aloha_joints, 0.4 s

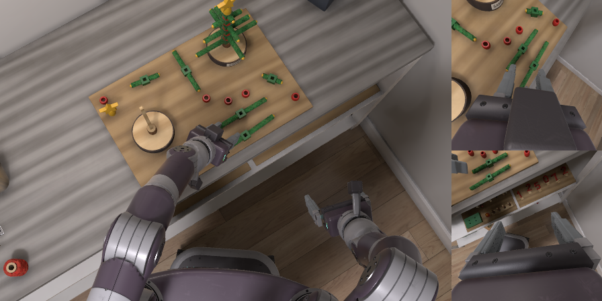R joints 30 -7 38 140 119 32 13, 332 -228 970, 56 21 -80, 35 -94 0, 94. L joints -15 -14 93 65 102 14 -109, 478 22 916, 52 -38 -76, -48 -87 11, 44. Torso joints 713. Base. Camera 148 8 2163, 22 1 -97, 7 -100 1
[-0.262, -0.238, 1.624, 1.134, 1.778, 0.244, -1.901, 0.47, 0.526, -0.121, 0.665, 2.440, 2.071, 0.550, 0.227, 1.00, 0.713, 0.000, 0.000, 0.000]

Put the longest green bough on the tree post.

[-0.226, -0.045, 1.605, 1.022, 1.846, 0.421, -2.283, 0.47, 0.526, -0.114, 0.655, 2.445, 2.074, 0.551, 0.222, 1.00, 0.713, 0.000, 0.000, 0.000]
